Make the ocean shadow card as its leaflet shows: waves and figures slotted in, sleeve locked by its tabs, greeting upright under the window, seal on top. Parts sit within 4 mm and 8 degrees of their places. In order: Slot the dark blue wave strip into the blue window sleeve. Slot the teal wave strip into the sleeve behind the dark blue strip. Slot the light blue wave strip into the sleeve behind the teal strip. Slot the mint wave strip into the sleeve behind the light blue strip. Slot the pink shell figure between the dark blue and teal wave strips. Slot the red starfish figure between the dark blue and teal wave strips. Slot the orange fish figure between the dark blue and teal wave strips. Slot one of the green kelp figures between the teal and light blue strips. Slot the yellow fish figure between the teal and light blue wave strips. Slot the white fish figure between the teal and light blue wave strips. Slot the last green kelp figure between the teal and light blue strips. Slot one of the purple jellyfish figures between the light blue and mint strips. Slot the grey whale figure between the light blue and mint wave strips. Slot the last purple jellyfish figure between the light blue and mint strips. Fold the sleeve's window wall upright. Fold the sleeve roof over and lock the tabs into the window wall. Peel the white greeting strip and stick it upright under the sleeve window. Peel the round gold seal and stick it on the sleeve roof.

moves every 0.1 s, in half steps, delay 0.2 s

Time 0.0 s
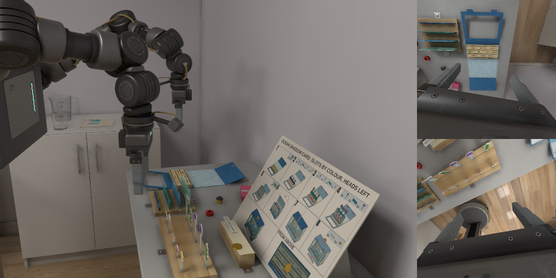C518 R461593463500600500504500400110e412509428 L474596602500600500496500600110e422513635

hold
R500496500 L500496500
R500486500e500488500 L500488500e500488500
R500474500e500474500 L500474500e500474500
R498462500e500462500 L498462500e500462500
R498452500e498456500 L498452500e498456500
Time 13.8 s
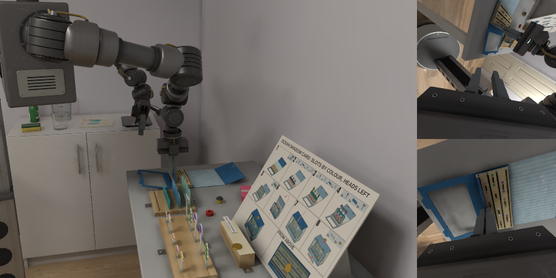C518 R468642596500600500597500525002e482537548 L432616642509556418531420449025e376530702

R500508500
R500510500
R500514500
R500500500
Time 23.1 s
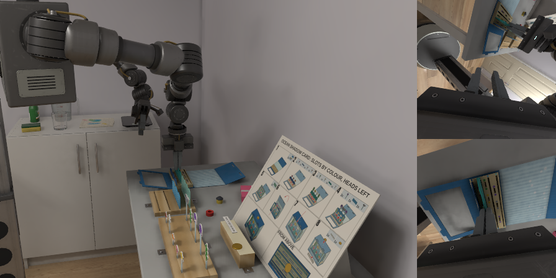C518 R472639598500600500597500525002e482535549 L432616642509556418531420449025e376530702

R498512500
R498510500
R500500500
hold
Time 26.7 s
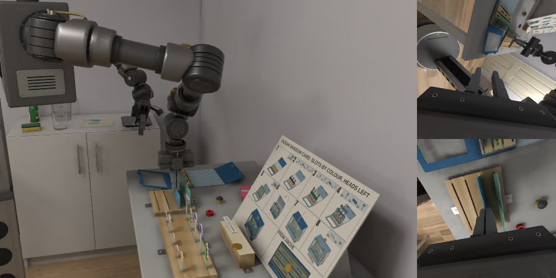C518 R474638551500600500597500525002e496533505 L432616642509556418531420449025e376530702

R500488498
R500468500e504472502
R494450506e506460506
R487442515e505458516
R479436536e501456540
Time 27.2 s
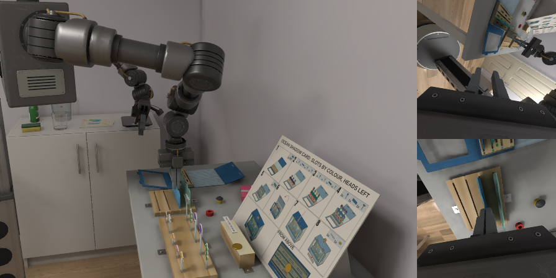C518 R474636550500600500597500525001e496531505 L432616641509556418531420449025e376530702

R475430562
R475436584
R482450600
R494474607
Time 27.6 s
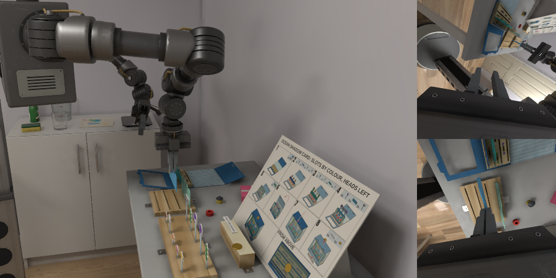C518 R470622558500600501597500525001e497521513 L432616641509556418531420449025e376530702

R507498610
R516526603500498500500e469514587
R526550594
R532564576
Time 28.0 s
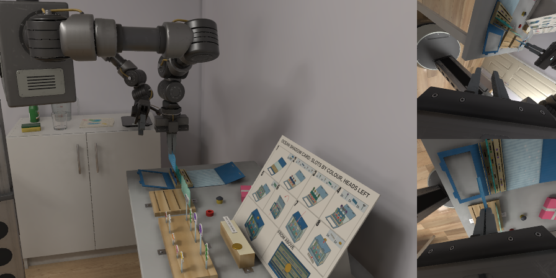C518 R469616579500600500597500525001e493518531 L432616642509556418531420449025e376530702

R533570558
R525562536
R515548515
R506528502
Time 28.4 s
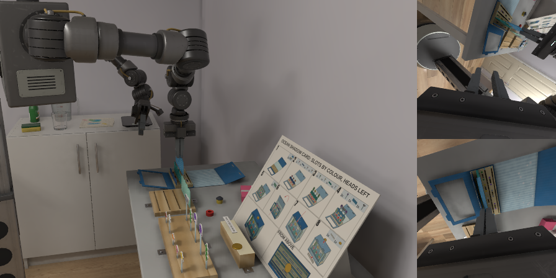C518 R475628596499600499597501525001e486526546 L432616642509556418531420449025e376530702

R502512498
hold
hold
hold
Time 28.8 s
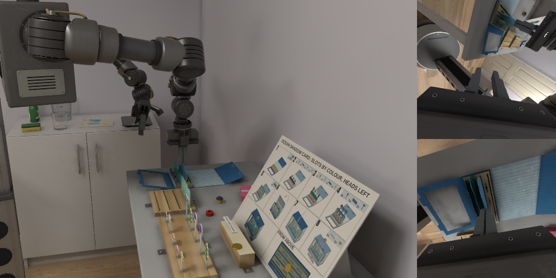C518 R476634598500600500597500525001e484531548 L432616642509556418531420449025e376530702

R500500502
R498502506
R497504508
R496506506
R498506502
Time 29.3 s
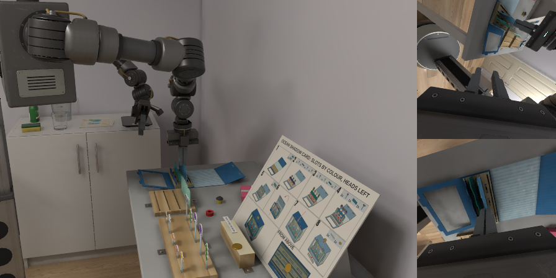C518 R476635599500600500597500525001e484531548 L432616642509556418531420449025e376530702

R500508500
R502508500
R500512500
R500514500
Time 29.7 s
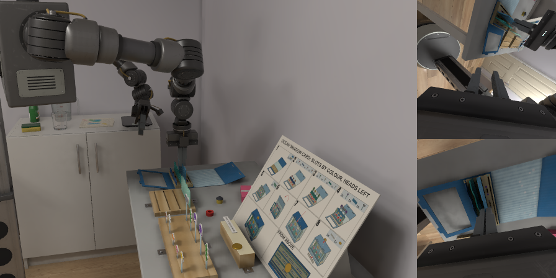C518 R476636600500600500597500525001e483532549 L432616642509556418531420449025e376530702

R498514500
R498512500
R500500500 B500500500
hold
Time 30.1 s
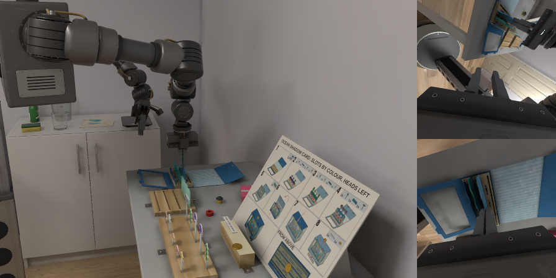C518 R476637599500600500597500525002e483533549 L432616641509556418531420449025e376530702

hold
hold
hold
hold
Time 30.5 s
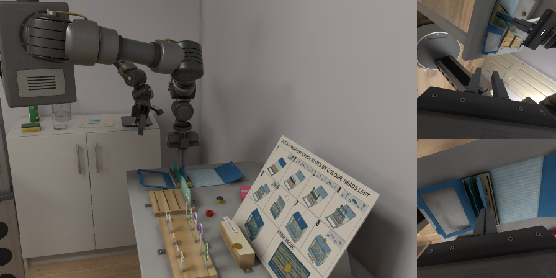C518 R476637600500600500597500526001e483533549 L432616642509556418531420449025e376530702

R498500500500500500511
hold
hold
hold
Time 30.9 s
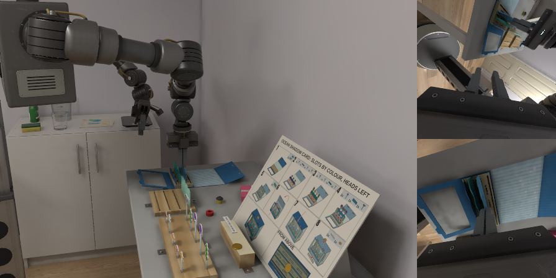C518 R476637599500600500597500525005e483534549 L432616642509556418531420449025e376530702

R500490498
R500474496
R502462480
R506458451
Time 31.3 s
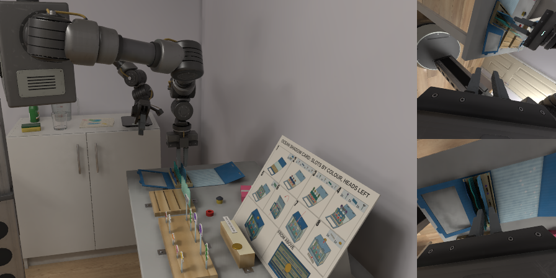C518 R476636599500600500597500525012e483533549 L432616642509556418531420449025e376530702

R512464421
R514470399
R515478388e540474400
R513488387e532480401
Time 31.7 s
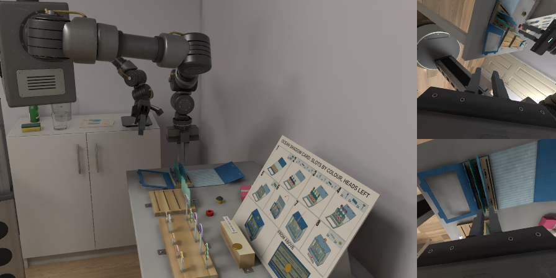C518 R477628588500600500597500525012e489527540 L432616642509556417531420449025e376530702

R513498389e526486398
R511510391
R511522409
R509534435
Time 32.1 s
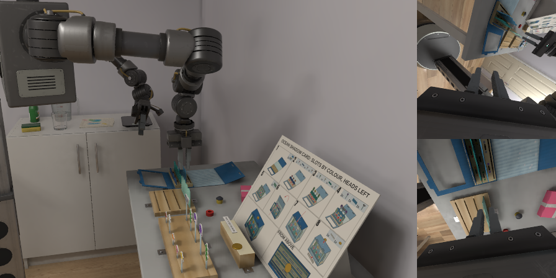C518 R480626564500600500597500525012e496523518 L432616642509556418531420449025e376530702

R505536463
R501534488
R500524498
hold
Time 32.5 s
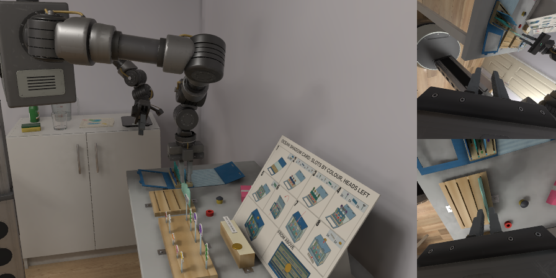C518 R482633552500600500597500525012e497527505 L432616641509556418531420449025e376530702

R500502500
hold
hold
R500500500500502500488
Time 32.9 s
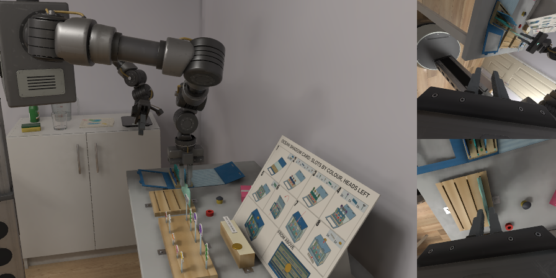C518 R482635552500600500597500525012e497529505 L432616642509556418531420449025e376530702

hold
R500500500500500500500
hold
R500496500
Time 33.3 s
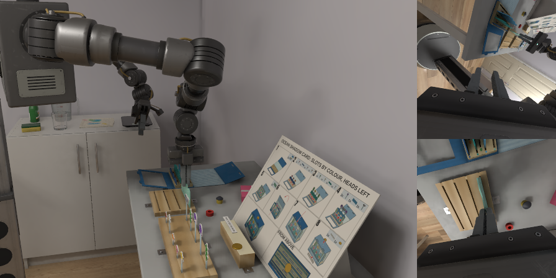C518 R482635553500600500597500525002e497529505 L432616642509556418531420449025e376530702

R500480500
R500462502
R499452508e504462504
R498452520e503460516
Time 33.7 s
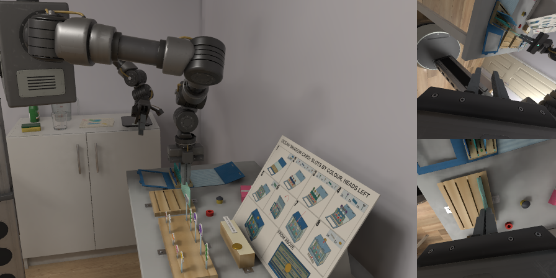C518 R482632553500600500597500525002e497528505 L432616641509556418531420449025e376530702

R496454548
R496458577
R494464597
R492468605
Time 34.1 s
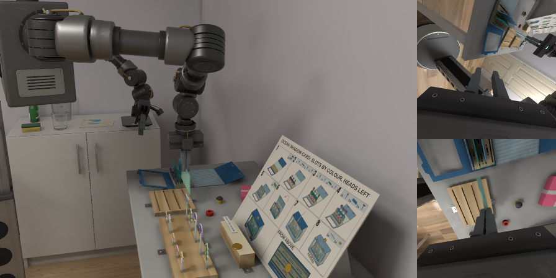C518 R481623559500600500597500525002e497521509 L432616641509556418531420449025e376530702

R492470607
R494472603e475482594
R498482594
R501494586
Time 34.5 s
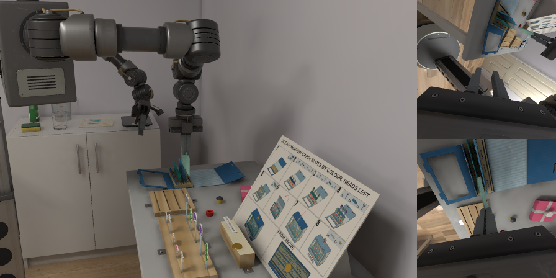C518 R480616581500600500597501525002e494518527 L432616642509556418531420449025e376530702

R503516566
R504536546
R502560526
R501572514
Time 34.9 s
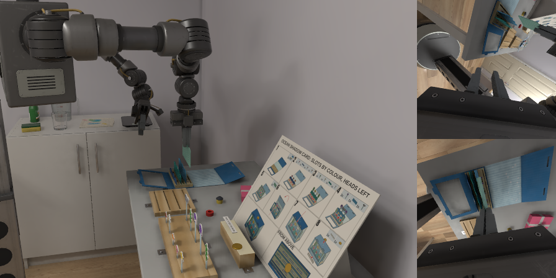C518 R480617597499600500597501525002e488518543 L432616642509556418531420449025e376530702

R502564504
R500542500
R500520500
hold
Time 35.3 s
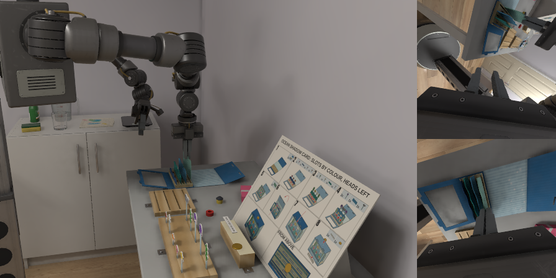C518 R481630600500600500597500525002e485527548 L432616642509556418531420449025e376530702

hold
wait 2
R500500502
R500502502
R498506502
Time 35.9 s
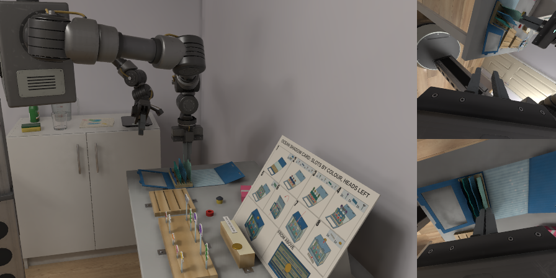C518 R481631600500600500597500525002e484529548 L432616642509556418531420449025e376530702

R500508500
R500508500
R500510500
R498510500
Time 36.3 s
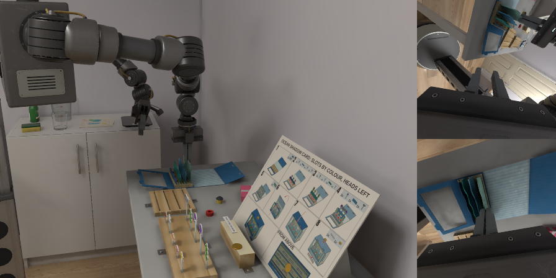C518 R481632600500600500597500525002e484530549 L432616642509556418531420449025e376530702

R500510500
R500508500
R500506500
hold
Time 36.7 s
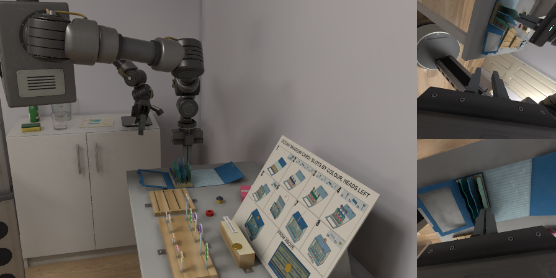C518 R481635600500600500597500525002e483532549 L432616642509556418531420449025e376530702

hold
R500500498500498500511
hold
R500500500500500500500
R500500500e498494506
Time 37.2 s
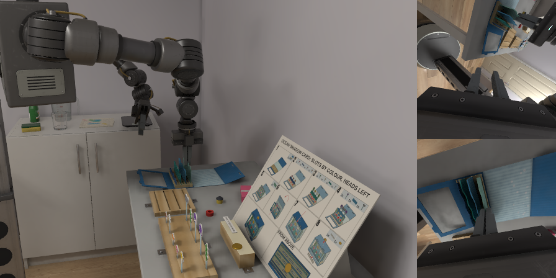C518 R481635600500600500597500525002e483532549 L432616642509556418531420449025e376530702

R498490500
R500470498
R499456488
R494456470
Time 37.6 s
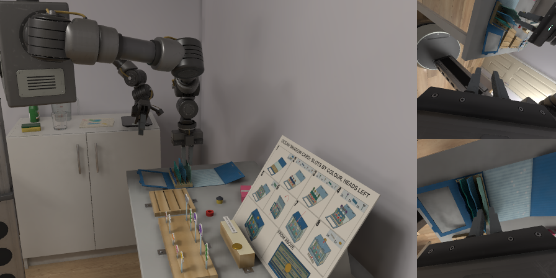C518 R480635600500600500597500526013e483531549 L432616642509556418531420449025e376530702

R492464444
R489476417
R490484398
R489492391e535486407
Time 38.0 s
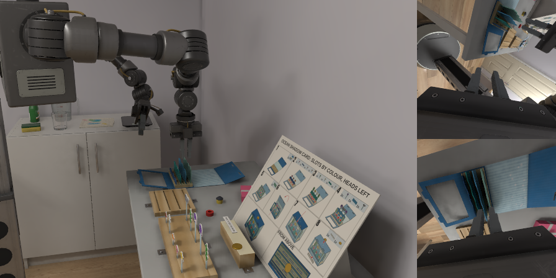C518 R479626594500600500597500526013e488525543 L432616642509556417531420449025e376530702

R489496391e529488407
R491498390e523492408
R493498390e518496402
R495500390e512496403
